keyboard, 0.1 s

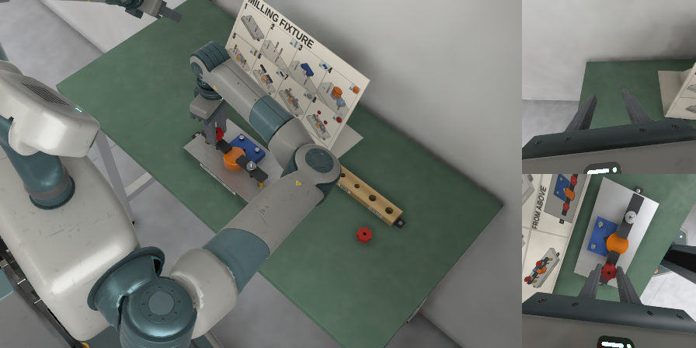R -93 1183 883, 0 100 0, -51 0 -86, 35. L -243 1121 1258, 36 77 53, 82 0 -57, 60. Camera 2124, 1 84 54, 100 -2 0

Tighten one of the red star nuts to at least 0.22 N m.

R> x11
